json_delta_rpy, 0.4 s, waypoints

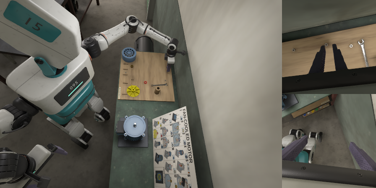R 309 -315 357, 0 0 -100, 0 -100 0, 128. L 443 626 72, 12 6 -99, 47 -88 1, 22. Base. Camera 556 -174 1019, -17 44 -88, 85 51 9

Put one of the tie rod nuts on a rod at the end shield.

{"right": {"position": {"x": 0.0, "y": -0.2, "z": -0.2}}, "left": {"position": {"x": -0.2, "y": 10.6, "z": -3.0}, "rotation": {"roll": 0.7, "pitch": -0.1, "yaw": 1.5}}}
